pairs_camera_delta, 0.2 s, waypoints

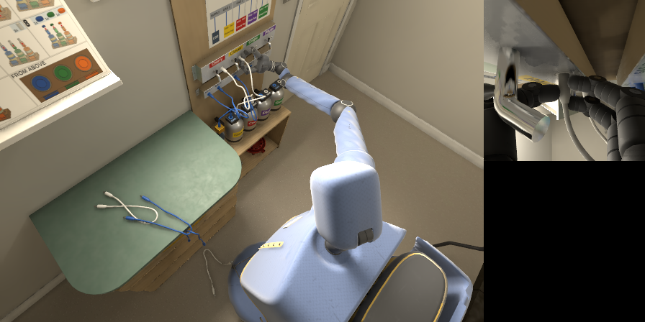R -3 -580 1367, -92 -6 -38, -29 75 60, 6, tips 0 -16 158, 15 14 161, -15 12 159. Base. Camera 1950, 5 -48 -88

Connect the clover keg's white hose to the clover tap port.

position x=-4 y=-2 z=+1 rotation rx=-0.1 ry=-0.1 rz=-0.2 grip=+12 thumb thumb_x=+0 thumb_y=-8 thumb_z=+2 index index_x=+0 index_y=+9 index_z=-1 middle middle_x=+0 middle_y=+11 middle_z=+1 | base forward=+0 left=+0 turn_left=+0.0
